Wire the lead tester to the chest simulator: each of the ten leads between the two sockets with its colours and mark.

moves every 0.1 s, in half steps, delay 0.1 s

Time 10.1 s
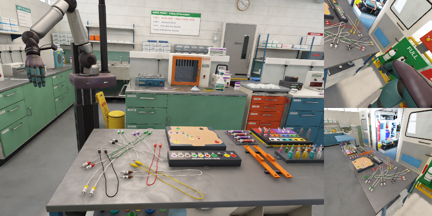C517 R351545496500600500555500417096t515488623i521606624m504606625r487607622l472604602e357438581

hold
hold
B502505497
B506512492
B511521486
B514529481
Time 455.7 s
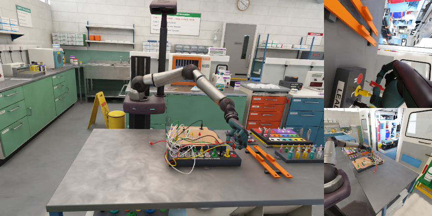C517 R586600449451565442576501435001t520533606i521553609m506545562r490543556l478542551e547531566

hold
R500506500490502506500
R500512498480502514500
R502516500474502518500
R502512498474500516500t501502498
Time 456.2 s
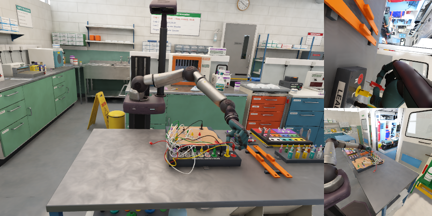C517 R586602448447558438576500435001t520532606i521553608m506545562r490543556l478542551e550540570

R502510500482500510500
R500510502
R496508502
R496506502
R498506502
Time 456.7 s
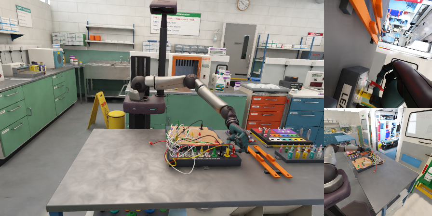C517 R587604448444549433576498435001t521532606i521553608m506545562r490543556l478542551e552547572

R498506502
hold
Rt500503498i500491494
hold
Rt501505497i501490492
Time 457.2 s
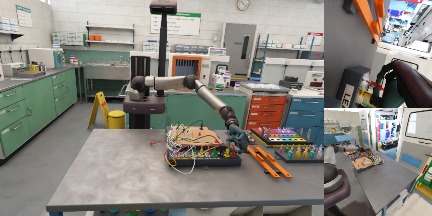C517 R587605448444549433576498435002t520532606i521553608m506545562r490543556l478542551e552548572

Rt501506496i500488491
Rt501508495i501487490
Rt501509495
Rt501511493i503485489
R504500508
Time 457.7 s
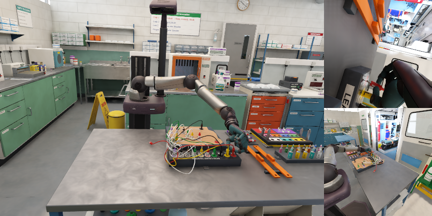C517 R587605448444549433576498435001t520533607i519553608m506545562r490543556l478542551e552548572

R506500514
R510502518e502512510
R510502516e502516510
R508502512e502514504
R506502508e500510502
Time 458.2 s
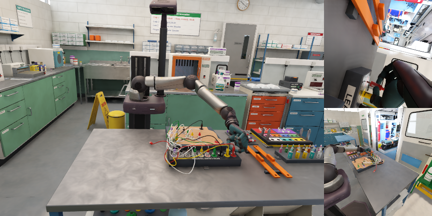C517 R587605449444549433576498435001t520533607i519553609m506545562r490543556l478542551e552549574

Re500506498
R502502506
hold
hold
hold
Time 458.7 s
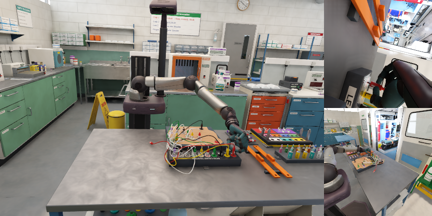C517 R588605450444549433576498435001t520533607i519553609m506545562r490543556l478542551e552550574

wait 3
Rt501513491i504482485m500500501
R502500506t502519488i505478481
R502504506t502519487i506478480
R502508506t503523485i507475478
R500512506502500498500
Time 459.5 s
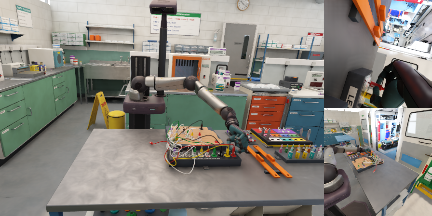C517 R588606450444548433576498435001t520533607i519553609m506545563r490543556l478542551e552550574

R500516506506500494500
R500520506508500492500i507474477
R498522506510500492500
R498526506
R498524506
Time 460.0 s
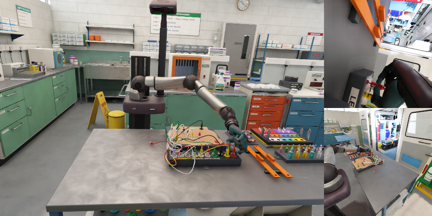C517 R588608450445552435576497435000t519534607i519554610m506545563r490543556l478542551e552549573

R498522508t502522484i507474477
hold
hold
hold
hold
